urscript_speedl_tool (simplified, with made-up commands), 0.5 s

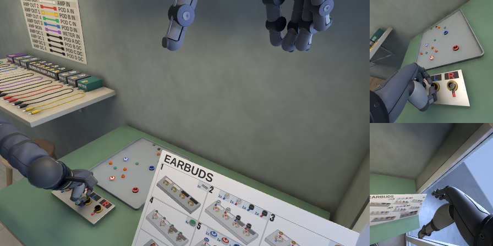R 47 36 234, 0 100 0, 93 0 37, 96, tips 15 -12 123, 21 106 124, 4 106 125, -13 107 122, -28 104 102. L -276 590 531, 0 100 0, -15 0 -99, 0, tips 17 -35 107, 19 -56 108, 7 -43 68, -10 -41 61, -21 -40 55. Base. Camera 618, 3 49 87, 100 -6 0

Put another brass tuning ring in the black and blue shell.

right: speedl(in_tool([0.000, 0.000, 0.000, 0.00, 0.00, 0.00]), a=5)
right: rq_move(0)
right: set_thumb([0.000, 0.000, 0.000])
right: set_index([0.000, 0.000, 0.000])
right: set_middle([0.000, 0.000, 0.000])
right: set_ring([0.000, 0.000, 0.000])
right: set_little([0.000, 0.000, 0.000])
left: speedl(in_tool([0.001, 0.000, 0.009, 0.00, 0.00, 0.00]), a=5)
left: rq_move(255)
left: set_thumb([0.000, 0.000, 0.000])
left: set_index([0.000, 0.000, 0.000])
left: set_middle([0.000, 0.000, 0.000])
left: set_ring([0.000, 0.000, 0.000])
left: set_little([0.000, 0.000, 0.000])
set_base([0.000, 0.000, 0.000])
